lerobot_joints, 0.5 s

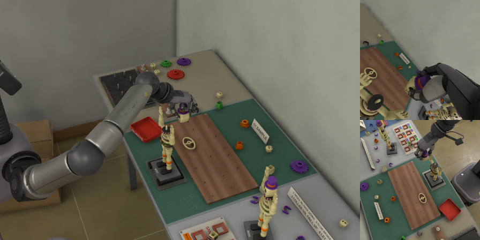R joints 152 42 45 88 -80 -64 46, 570 -218 280, 13 -2 -99, 97 -19 13, 27, tips 13 20 104, 20 59 105, 5 59 105, -9 36 47. Torso joints 617. Base. Camera -83 -1155 1245, 43 62 -66, 83 -56 1
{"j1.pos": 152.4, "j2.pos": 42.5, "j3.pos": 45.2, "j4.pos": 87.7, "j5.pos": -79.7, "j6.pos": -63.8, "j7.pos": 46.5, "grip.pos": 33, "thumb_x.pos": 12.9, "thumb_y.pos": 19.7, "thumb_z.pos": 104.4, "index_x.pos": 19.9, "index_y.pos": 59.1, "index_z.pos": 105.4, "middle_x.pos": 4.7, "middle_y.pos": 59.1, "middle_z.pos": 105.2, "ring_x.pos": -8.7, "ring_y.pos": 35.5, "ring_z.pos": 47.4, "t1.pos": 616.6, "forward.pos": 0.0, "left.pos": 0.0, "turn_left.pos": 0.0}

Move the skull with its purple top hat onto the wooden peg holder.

{"j1.pos": 136.7, "j2.pos": 42.9, "j3.pos": 43.2, "j4.pos": 70.2, "j5.pos": -77.5, "j6.pos": -51.6, "j7.pos": 31.8, "grip.pos": 15, "thumb_x.pos": 14.0, "thumb_y.pos": 39.7, "thumb_z.pos": 99.0, "index_x.pos": 18.9, "index_y.pos": 49.0, "index_z.pos": 103.0, "middle_x.pos": 4.4, "middle_y.pos": 49.1, "middle_z.pos": 101.8, "ring_x.pos": -8.7, "ring_y.pos": 35.5, "ring_z.pos": 47.3, "t1.pos": 616.3, "forward.pos": 0.0, "left.pos": 0.0, "turn_left.pos": 0.0}
